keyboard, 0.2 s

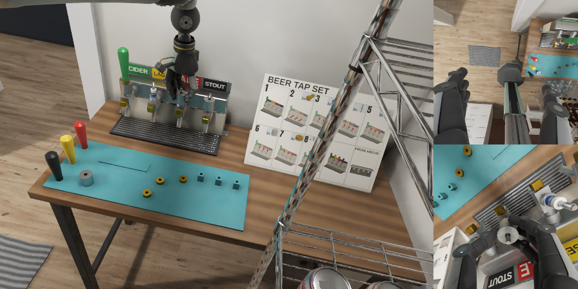R -48 492 779, 1 100 -1, -76 1 65, 29, tips 0 -20 144, 23 13 145, 0 26 147, -23 13 145. L -572 128 760, 0 100 0, 98 0 -18, 126, tips 0 76 145, 23 -74 147, 0 -74 147, -23 -74 147. Base. Camera 671, 8 66 75, 99 -12 0

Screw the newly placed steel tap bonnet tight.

R> a1 s1 e22 x15
